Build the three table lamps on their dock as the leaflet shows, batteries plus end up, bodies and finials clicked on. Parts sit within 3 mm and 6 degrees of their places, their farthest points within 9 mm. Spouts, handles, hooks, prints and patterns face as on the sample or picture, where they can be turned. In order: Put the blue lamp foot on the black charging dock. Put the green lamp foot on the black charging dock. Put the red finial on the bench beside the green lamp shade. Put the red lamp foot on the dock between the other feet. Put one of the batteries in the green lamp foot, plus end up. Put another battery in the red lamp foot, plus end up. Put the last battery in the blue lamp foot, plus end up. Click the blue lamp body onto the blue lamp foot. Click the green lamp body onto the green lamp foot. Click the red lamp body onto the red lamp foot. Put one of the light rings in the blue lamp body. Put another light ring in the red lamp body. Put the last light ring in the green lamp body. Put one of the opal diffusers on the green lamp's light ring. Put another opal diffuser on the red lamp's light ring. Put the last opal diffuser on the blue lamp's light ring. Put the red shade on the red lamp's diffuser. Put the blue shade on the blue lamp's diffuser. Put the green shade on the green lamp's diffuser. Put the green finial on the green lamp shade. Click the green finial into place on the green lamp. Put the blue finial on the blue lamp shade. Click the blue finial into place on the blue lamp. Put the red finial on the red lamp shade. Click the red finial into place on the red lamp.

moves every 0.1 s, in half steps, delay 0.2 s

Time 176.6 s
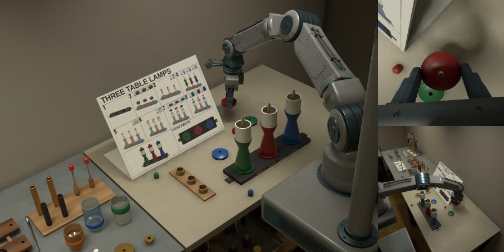C535 R523762656490599500503500600058e571660591

hold
R509486488500508500500
R517470477500518500500
R532454463500528500500
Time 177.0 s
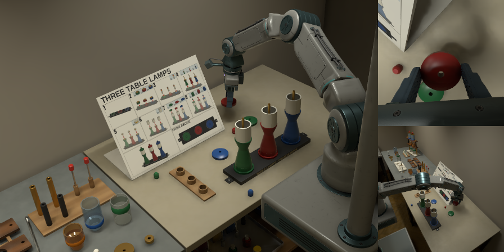C535 R523761655490599501504500600058e571659590

R540446450498534501500
R545444442497536499500
R546446437499538498500
R541448435499538498500
